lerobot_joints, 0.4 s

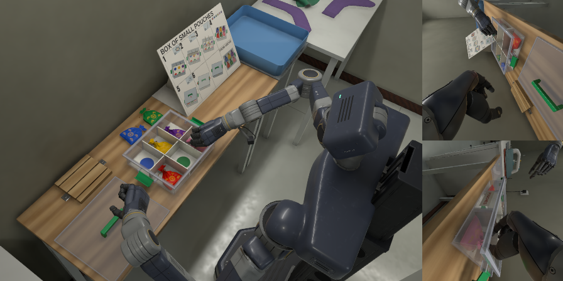R joints 48 77 -94 114 49 -37 -23, 508 -36 50, 72 4 -70, 2 100 8, 9, tips 15 30 124, 15 64 126, 6 44 74, -10 40 66, -21 39 60. L joints 71 59 -34 100 90 -89 -92, 495 359 192, 81 8 -58, -10 100 0, 24, tips 15 -20 124, 15 -74 126, 6 -43 74, -10 -40 66, -21 -39 60. Torso joints 426. Base. Camera 97 636 1086, 28 -54 -79, -83 -55 9
{"right_j1.pos": 48.1, "right_j2.pos": 77.4, "right_j3.pos": -93.6, "right_j4.pos": 113.8, "right_j5.pos": 49.3, "right_j6.pos": -36.7, "right_j7.pos": -23.3, "right_grip.pos": 10, "right_thumb_x.pos": 14.8, "right_thumb_y.pos": 29.7, "right_thumb_z.pos": 124.5, "right_index_x.pos": 15.1, "right_index_y.pos": 63.8, "right_index_z.pos": 125.5, "right_middle_x.pos": 6.3, "right_middle_y.pos": 44.0, "right_middle_z.pos": 74.4, "right_ring_x.pos": -10.1, "right_ring_y.pos": 40.3, "right_ring_z.pos": 65.9, "right_little_x.pos": -21.3, "right_little_y.pos": 39.1, "right_little_z.pos": 59.8, "left_j1.pos": 71.4, "left_j2.pos": 59.3, "left_j3.pos": -33.9, "left_j4.pos": 100.3, "left_j5.pos": 90.3, "left_j6.pos": -88.7, "left_j7.pos": -92.1, "left_grip.pos": 25, "left_thumb_x.pos": 14.8, "left_thumb_y.pos": -19.6, "left_thumb_z.pos": 124.4, "left_index_x.pos": 14.9, "left_index_y.pos": -73.9, "left_index_z.pos": 125.7, "left_middle_x.pos": 6.5, "left_middle_y.pos": -43.5, "left_middle_z.pos": 74.3, "left_ring_x.pos": -9.7, "left_ring_y.pos": -40.2, "left_ring_z.pos": 65.8, "left_little_x.pos": -21.4, "left_little_y.pos": -39.3, "left_little_z.pos": 59.5, "t1.pos": 426.1, "forward.pos": 0.0, "left.pos": 0.0, "turn_left.pos": 0.0}

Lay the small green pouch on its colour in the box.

{"right_j1.pos": 47.6, "right_j2.pos": 81.0, "right_j3.pos": -91.2, "right_j4.pos": 114.1, "right_j5.pos": 53.5, "right_j6.pos": -37.6, "right_j7.pos": -23.1, "right_grip.pos": 15, "right_thumb_x.pos": 14.8, "right_thumb_y.pos": 25.7, "right_thumb_z.pos": 124.5, "right_index_x.pos": 15.1, "right_index_y.pos": 67.8, "right_index_z.pos": 125.5, "right_middle_x.pos": 6.3, "right_middle_y.pos": 43.9, "right_middle_z.pos": 74.5, "right_ring_x.pos": -10.2, "right_ring_y.pos": 40.2, "right_ring_z.pos": 66.3, "right_little_x.pos": -20.8, "right_little_y.pos": 39.2, "right_little_z.pos": 59.6, "left_j1.pos": 71.5, "left_j2.pos": 59.3, "left_j3.pos": -33.9, "left_j4.pos": 100.3, "left_j5.pos": 90.3, "left_j6.pos": -88.7, "left_j7.pos": -92.1, "left_grip.pos": 25, "left_thumb_x.pos": 14.9, "left_thumb_y.pos": -19.4, "left_thumb_z.pos": 124.4, "left_index_x.pos": 14.8, "left_index_y.pos": -74.0, "left_index_z.pos": 125.7, "left_middle_x.pos": 6.4, "left_middle_y.pos": -43.4, "left_middle_z.pos": 74.3, "left_ring_x.pos": -9.7, "left_ring_y.pos": -40.1, "left_ring_z.pos": 65.6, "left_little_x.pos": -21.4, "left_little_y.pos": -39.3, "left_little_z.pos": 59.0, "t1.pos": 426.1, "forward.pos": 0.0, "left.pos": 0.0, "turn_left.pos": 0.0}
